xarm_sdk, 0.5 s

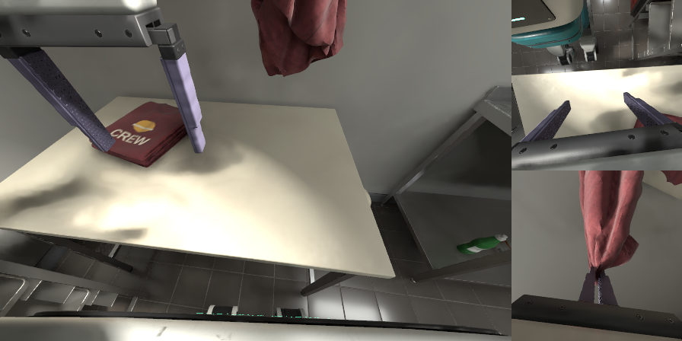R 561 -56 707, 97 17 -17, -17 99 -1, 8. L 337 160 297, 0 0 -100, 0 100 0, 128. Base. Head 2 49. Camera 148 2 456, 65 2 -76, 3 -100 0
right.set_servo_cartesian([560.8, -56.0, 706.9, -178.2, 80.0, -168.4])
right.set_gripper_position(54)
left.set_servo_cartesian([336.6, 160.1, 297.4, -179.9, 0.0, 180.0])
left.set_gripper_position(850)
base.move(0.0, 0.0, 0.0)
head.move(1.7, 49.1)

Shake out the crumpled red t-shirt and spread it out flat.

right.set_servo_cartesian([560.9, -55.7, 753.9, -177.8, 80.2, -168.0])
right.set_gripper_position(28)
left.set_servo_cartesian([336.1, 159.9, 343.8, -179.9, 0.0, 180.0])
